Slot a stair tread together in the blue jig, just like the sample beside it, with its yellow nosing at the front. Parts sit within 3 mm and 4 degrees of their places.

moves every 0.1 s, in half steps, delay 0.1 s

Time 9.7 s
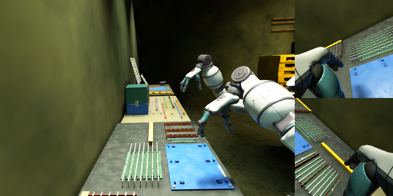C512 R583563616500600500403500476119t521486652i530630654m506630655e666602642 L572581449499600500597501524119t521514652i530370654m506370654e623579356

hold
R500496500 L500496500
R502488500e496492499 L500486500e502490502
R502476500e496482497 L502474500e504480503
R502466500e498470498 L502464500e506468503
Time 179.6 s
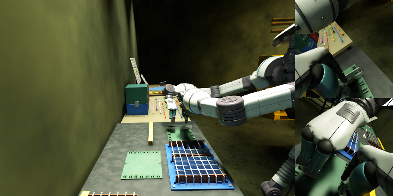C512 R543620602499600493497493400001t521542654i524574655m509554593e646580659 L567618600500600507496507400001t521457654i524427654m508446593e591563464

R499566536 L501568536
R498560512 L498560512
R498542500 L498544500
R500530498 L500530498
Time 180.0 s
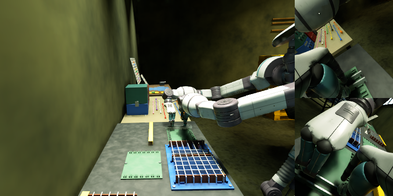C512 R543632609500600493497493400001t521542654i524574655m509554593e648583658 L567630608499600507496507400001t521457654i524427654m508446593e593570469

R502526498 L502526498
R502516500 L502516500
hold
hold
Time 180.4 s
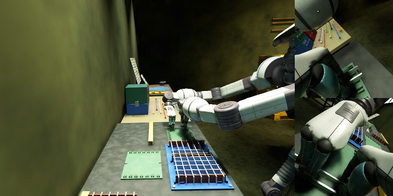C512 R543636609500600493497493400001t521543654i524574655m509554593e648585657 L567635608499600508496508400001t521457654i524427654m508446593e594572469

hold
hold
hold
hold
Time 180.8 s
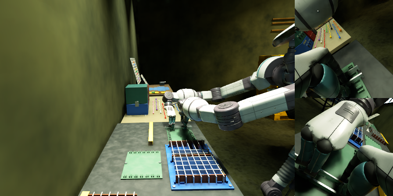C512 R543636609500600494497494400001t521543654i524574655m509554593e648585657 L567635608499600508496508400001t521457654i524427654m508446593e594572469

R500500502t500504500i500497500 L498500502t500496500i500501501
R499500504t500506500i501495500 L498500502498498500500t500494500i500503501
R499500504t500506500i501495500 L500500502t500494499i500504500
Rt500501500i501494500 Lt500494500i501507500
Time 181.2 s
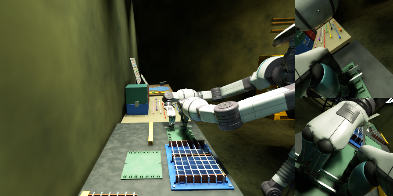C512 R543636610500600494497494400000t521546654i524571655m509554593e648585657 L567635608499600507497507400000t522454654i524428656m508446593e594572470

Rt500502499i500496500 Lt500496499i501505499
Rt501516495i502487495m500500498 Lt502483494i503517493m501500498
Rt503530487i505474487m500499496 Lt504470486i506530484m501501496
R500498500t505539481i507466480 Lt505463481i507535479
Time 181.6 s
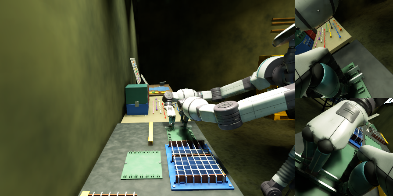C512 R543636610500600494497494400000t521548654i525567655m509555592e648585657 L567635608499600507497507400000t522451653i525433656m508446592e594572470

R500490500m500500496 L500490500i507535480m500500496
R500476498t505537482m500500496 L500476500t504465483i507536481m500500496
R501454496500498500500m500500496 L500454498m500500496e491472495
R502436488t505536483m500500496 L501436492m500500496e488462486
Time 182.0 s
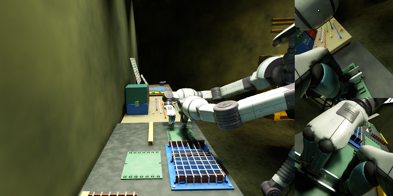C512 R543633610500600493497493400000t522550653i525567654m509554587e648583658 L567631608499600507497507400000t522449652i525432655m509446586e593569469

R502432462 L499434464e488462460
R502444434m500500496 L500446431m500500496e492472430
R499470409 L498470407e497486411
R497490396m500500496 L497490396e504496404
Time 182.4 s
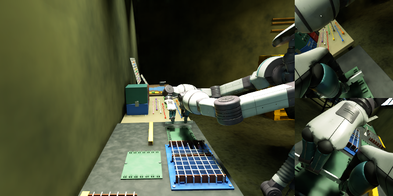C512 R543620600499600494497494400000t522550653i525567654m509554582e645581657 L567619598498600507497507400000t522449652i525432655m509446582e591562456

R500502395 L498502394m500499498e511504401
R499498399m500501498 L497500396e517502401
R501500397 L501502397e520502404
R502500395 L500502395m500498499e524500405
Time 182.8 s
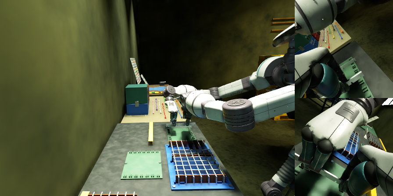C512 R542620577500600494497494400000t522550653i525567654m509555579e638585650 L567618575498600508497508400000t522449652i525432655m509446580e594562434

R502498395 L500502393e528500407
R499498397 L498500393e532498408
R499500397 L498502394e534498410
R501502397e464512454 L500504395e537498413
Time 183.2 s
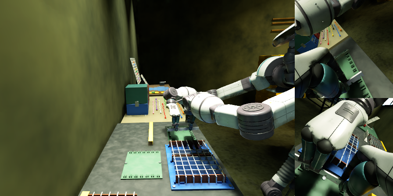C512 R542620554500600494497494400000t522550653i525567654m509555579e631588640 L567618553498600508497508400000t522449652i525432655m509444579e601562414

R501500397e465508452 L500502395e543496415
R499496397e464508446 L498498394500502500500e547494418
R502500395e464510442 L500502395e548496420
R501502397 L499504397e549496427
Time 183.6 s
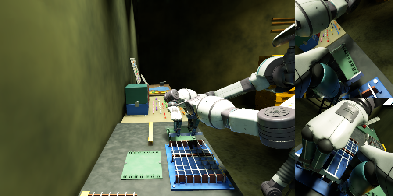C512 R542620532500600494497494400000t522550653i525567654m509555579e623590628 L567618530498600508497508400000t522449652i525432655m509444579e611561395

R500502407 L498506405e548496436
R500508421 L500510419e542498448
R501516454 L500518449
R501520482 L499522480
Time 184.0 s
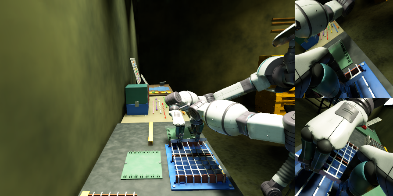C512 R542621512500600494498494400000t521550653i525567654m509555579e617591618 L567620511498600508497508400000t522449652i525432655m509444579e621561384

R500514500 L498514498
L500506502
hold
hold
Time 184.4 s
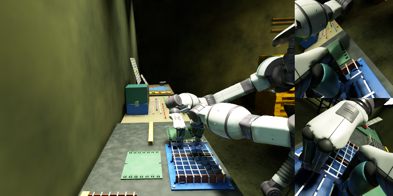C512 R542624512500600494497494400000t522550653i525567654m509555579e618592618 L567622510498600508497507400000t522449652i525432655m509444579e621562384

hold
hold
R498502502500502500500 L498502500500502500500
R498504502502504500500 L496504497500506498500
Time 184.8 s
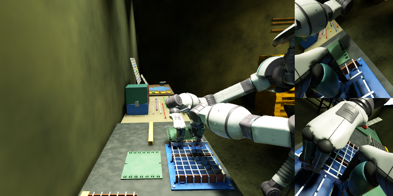C512 R542624512500600494497494400000t522550653i525567654m509555579e618593618 L567622510498600508497507400000t522449652i525432655m509444579e621562384

R498506500502504500500 L498506498502508498500
R500508500 L498510498
R502512500 L500512498
R500512500500500500500 L500512500
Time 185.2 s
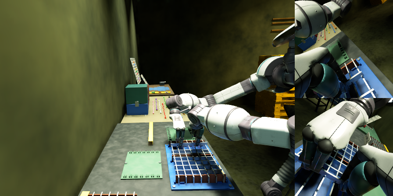C512 R542626512499600495495495400000t522550653i525567654m509555579e619593618 L567624510499600509493509401000t522449652i525432655m509444579e621564384

R500510500 L500510500t504466484i507537480
R500510500 L500512500
R500512500 L500512500
R500512500 L500512500
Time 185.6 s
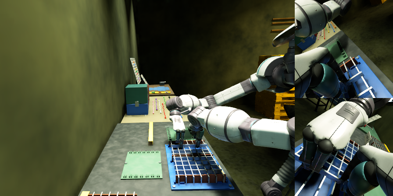C512 R542628512499600495494494400000t522550653i525567654m509555579e619594618 L567627510499600509493508401000t522449652i525432655m509444579e621565385

R502510500 L502510500
R500510500 L500512500
R500514500 L500514500
L500508500
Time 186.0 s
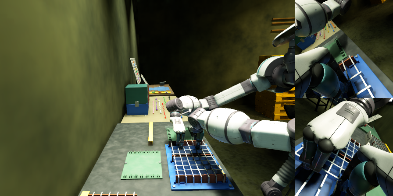C512 R542631512499600495494495400000t522550653i525567654m509555579e620595618 L567629510499600509493508401000t522449652i525432655m509444579e621566385

R500502500
hold
hold
R500500498500500500500t503520492i504479491 L500502500t502481493i504522491
